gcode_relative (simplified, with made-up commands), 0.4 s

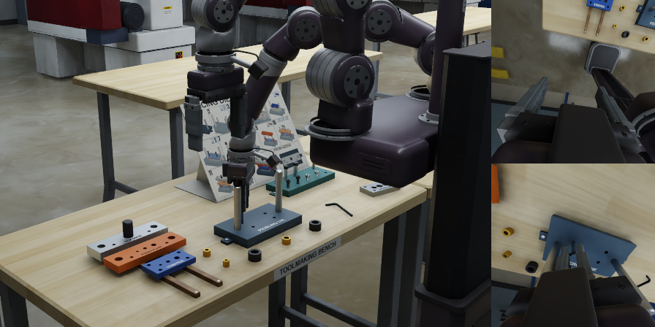R 415 100 76, 0 0 -100, 49 -87 0, 17. L 144 439 390, 0 0 -100, 0 -100 0, 94. Base. Camera -681 1221 736, 66 -68 -33, -72 -69 0

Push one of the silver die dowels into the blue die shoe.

T1 G91 G1 X1.2 Y-0.4 Z10.4
